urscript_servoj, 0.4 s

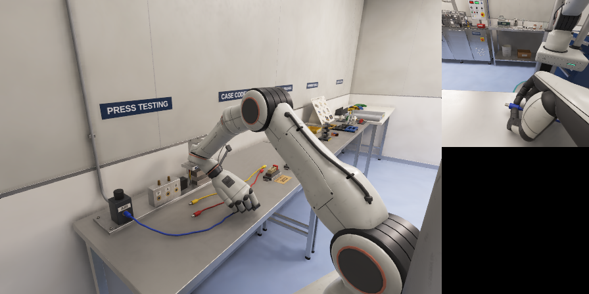R joints -5 47 80 -61 113 161, 579 -100 12, 6 -50 -86, -99 -11 -1, 0, tips 25 51 154, 26 80 155, 9 63 90, -14 59 81, -31 60 73. Torso joints 498. Base. Camera -102 382 529, 85 -44 -30, -46 -89 -1
servoj([-0.0950, 0.8242, 1.4039, -1.0667, 1.9685, 2.8039])
rq_move(255)
set_thumb([0.025, 0.051, 0.154])
set_index([0.026, 0.080, 0.155])
set_middle([0.009, 0.063, 0.090])
set_ring([-0.014, 0.059, 0.081])
set_little([-0.031, 0.060, 0.073])
set_torso([0.498])
set_base([0.000, 0.000, 0.0000])

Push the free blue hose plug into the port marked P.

servoj([-0.1875, 0.7449, 1.4938, -1.1316, 1.9066, 2.7480])
set_thumb([0.026, 0.064, 0.148])
set_index([0.028, 0.067, 0.150])
set_middle([0.009, 0.065, 0.087])
set_ring([-0.014, 0.061, 0.078])
set_little([-0.031, 0.060, 0.071])
set_base([0.000, 0.000, 0.0003])
